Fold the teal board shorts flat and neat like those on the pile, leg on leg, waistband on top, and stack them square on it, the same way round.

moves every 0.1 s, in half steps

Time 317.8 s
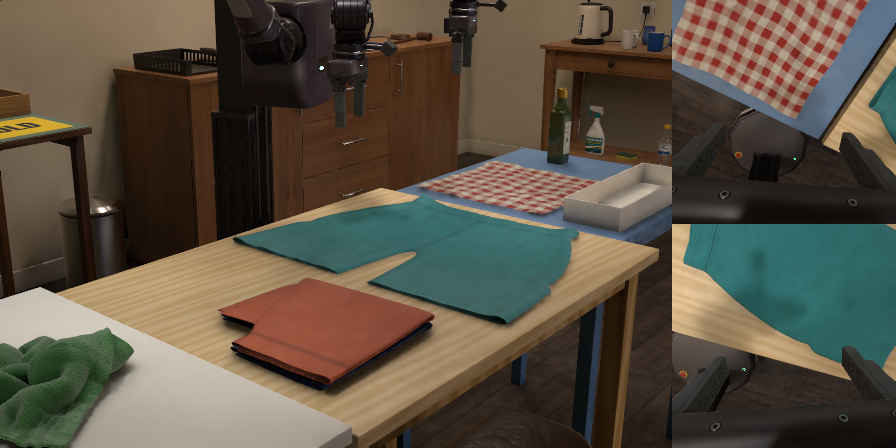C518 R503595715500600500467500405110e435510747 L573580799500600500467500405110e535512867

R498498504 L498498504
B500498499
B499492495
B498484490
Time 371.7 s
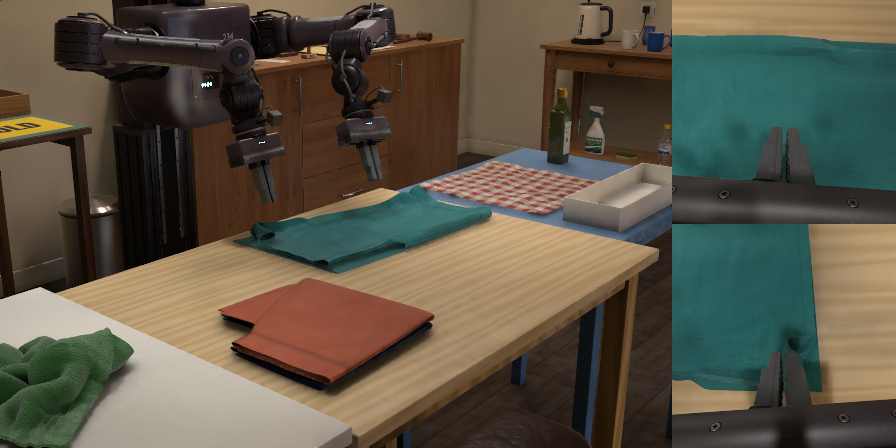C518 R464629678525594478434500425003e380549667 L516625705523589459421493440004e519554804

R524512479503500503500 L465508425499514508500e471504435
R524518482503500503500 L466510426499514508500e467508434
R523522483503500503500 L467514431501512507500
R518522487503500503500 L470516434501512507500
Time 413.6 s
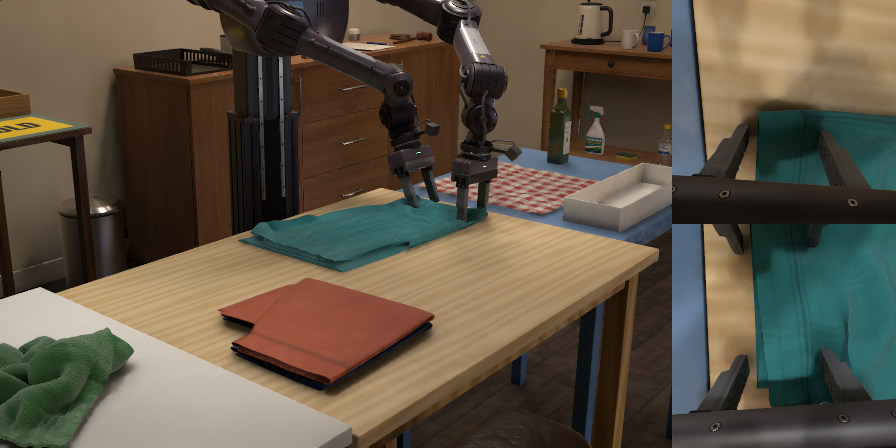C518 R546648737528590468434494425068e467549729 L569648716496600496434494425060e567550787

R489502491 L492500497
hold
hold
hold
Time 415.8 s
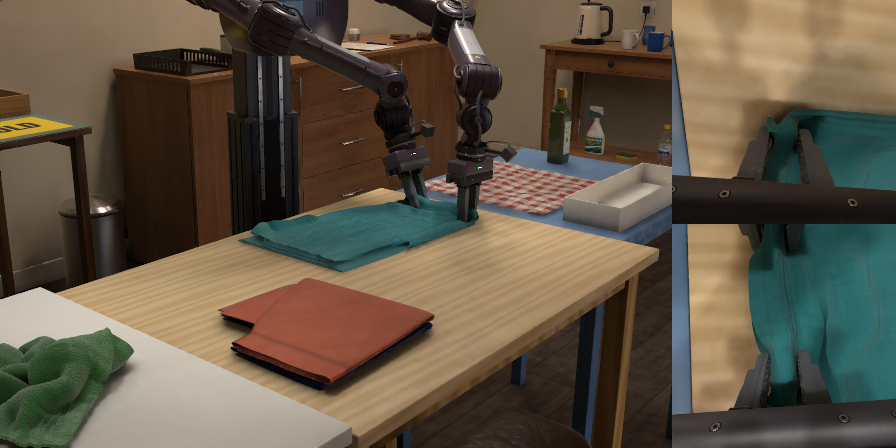C518 R543648733529590468434494425021e464548726 L566648713496600496434494425025e564550784

R496506498500500500504 L496504501502500499494
R497506500501500502504
R496504501501500502504 L498504504500500500494
R497506503502500499504
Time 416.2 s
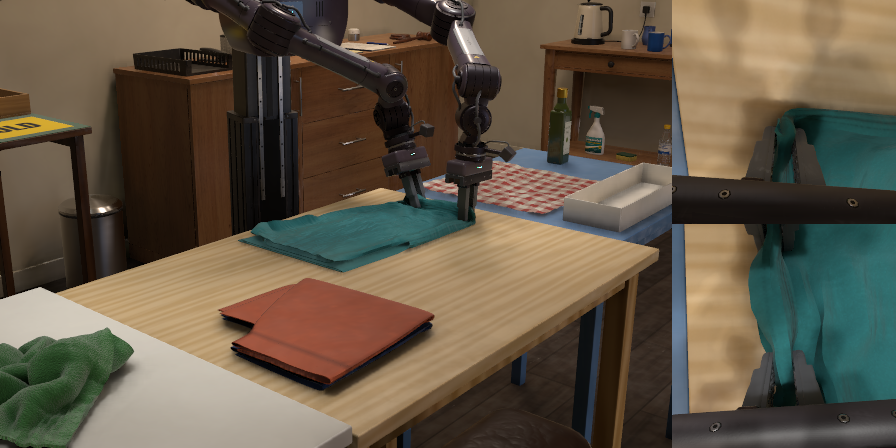C518 R543647733528590468434494425015e463548726 L566648713496600495434494426016e563550784

L501504504502500499494
R497506503501500502504
R498506501501500502500 L500504503502500499496
hold
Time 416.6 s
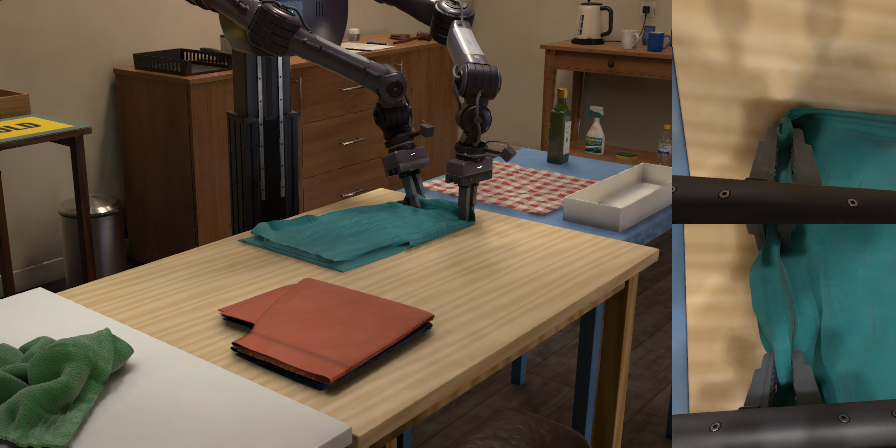C518 R543648733528590468434494425015e463548726 L566648713496600496433495426011e563550783

L500504503500500500496
hold
hold
R498498504 L500498503
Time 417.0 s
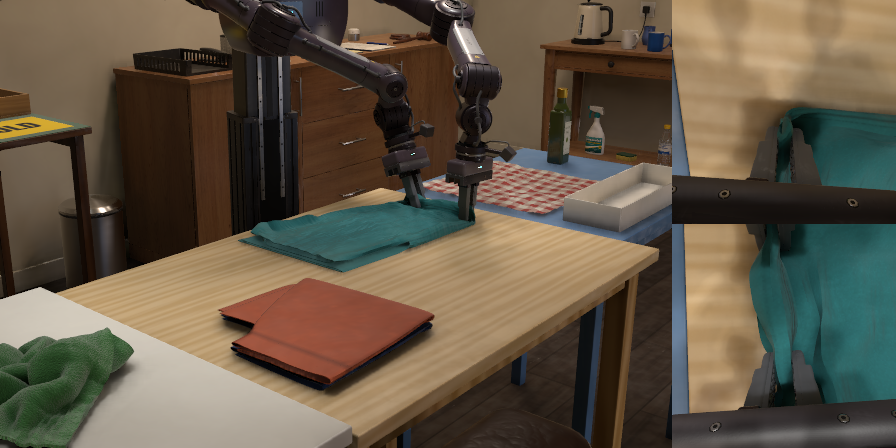C518 R543647733528590468434494425015e463548726 L566648713496600496433494426011e563550784

R498490504 L501490504
R500484503 L501482504500498497500
R498478504502500499500 L500476506500498497497
R497474505 L500474506500500500497
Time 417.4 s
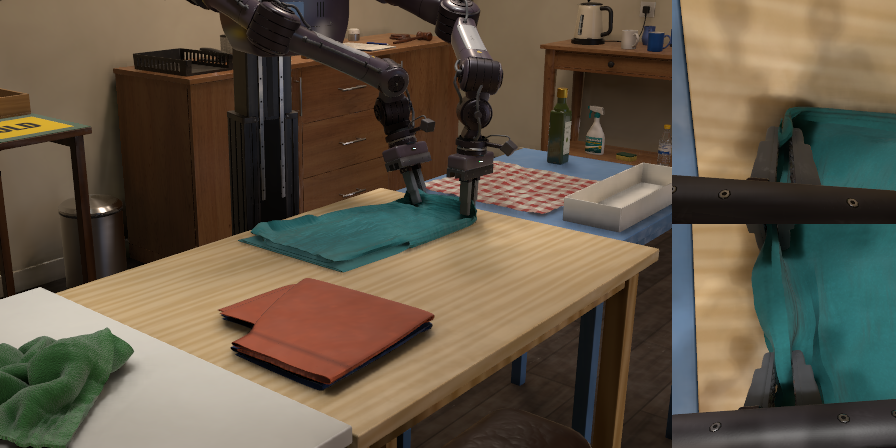C518 R543644733529591469434495425015e463547725 L567645713497600496434495425010e566549785

R498472504 L500472506500500500500
R501470507 L501470507
R501470507 L504470507
R504470507e507482499 L504468507
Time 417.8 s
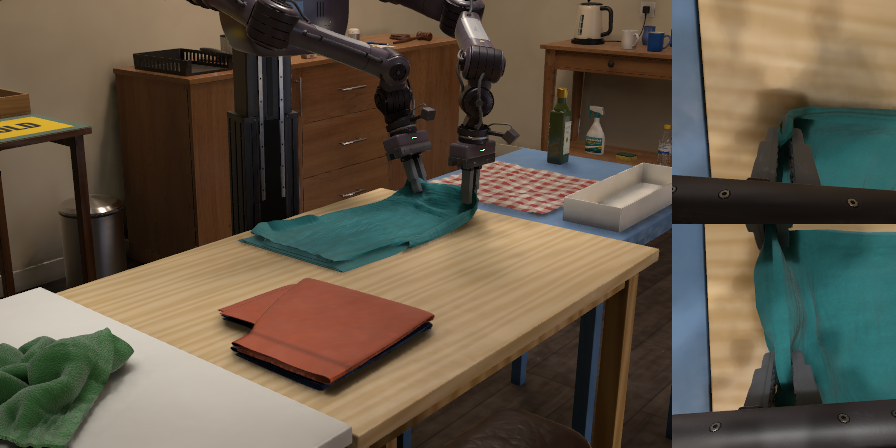C518 R544638734529591469434495425015e463545724 L568639714497600496434495425010e569546787

R505468509 L503466510
R505466512 L503464510
R505466512 L505466512
R505464512 L506466510
